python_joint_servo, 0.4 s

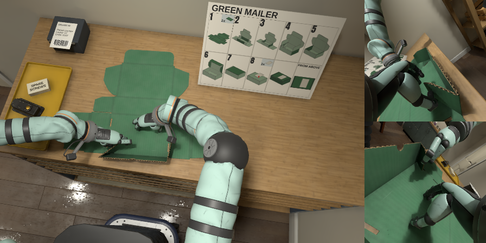R joints 104 32 -129 76 -7 33 79, 511 -44 16, 0 -2 -100, 0 100 -2, 59, tips 13 3 104, 18 75 106, 3 75 105. L joints 70 54 -79 107 100 -35 -12, 432 36 50, 3 -17 -99, -16 97 -17, 26, tips 14 -12 91, 13 -66 92, 5 -37 62. Torso joints 260. Base. Camera 214 -200 950, 34 5 -94, 14 -99 0
right.servo_j([1.807, 0.557, -2.248, 1.334, -0.129, 0.574, 1.371])
right.gripper.move(0.059)
right.move_thumb(0.013, 0.003, 0.104)
right.move_index(0.018, 0.075, 0.106)
right.move_middle(0.003, 0.075, 0.105)
left.servo_j([1.222, 0.938, -1.376, 1.875, 1.737, -0.610, -0.213])
left.gripper.move(0.026)
left.move_thumb(0.014, -0.012, 0.091)
left.move_index(0.013, -0.066, 0.092)
left.move_middle(0.005, -0.037, 0.062)
torso.move(0.260)
base.move(0.000, 0.000, 0.000)

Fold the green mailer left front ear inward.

right.servo_j([1.803, 0.521, -2.276, 1.305, -0.134, 0.576, 1.392])
right.gripper.move(0.065)
right.move_index(0.017, 0.076, 0.105)
right.move_middle(0.002, 0.086, 0.107)
left.servo_j([1.238, 0.911, -1.409, 1.891, 1.665, -0.584, -0.145])
left.move_thumb(0.013, -0.013, 0.091)
